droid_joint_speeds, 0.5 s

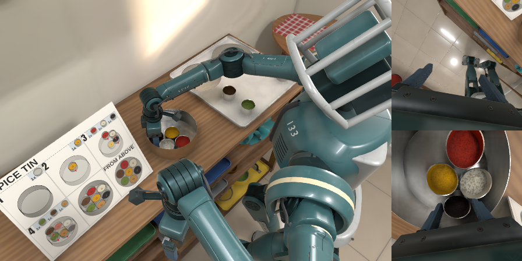R joints 77 8 -91 56 -100 81 22, 563 -43 38, 1 -1 -100, -45 89 -1, 66. L joints 15 114 11 125 -56 97 -144, 285 350 332, 0 0 -100, 0 -100 0, 110. Torso joints 389. Base. Camera 172 582 1006, 22 -58 -79, -93 -36 0

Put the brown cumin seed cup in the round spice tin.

[0.04, 0.02, 0.02, 0.04, 0.02, 0.05, 0.02, 0.44, 0.00, 0.00, 0.00, 0.00, 0.00, 0.00, 0.00, 0.00, 0.000, 0.000, 0.000, 0.000]
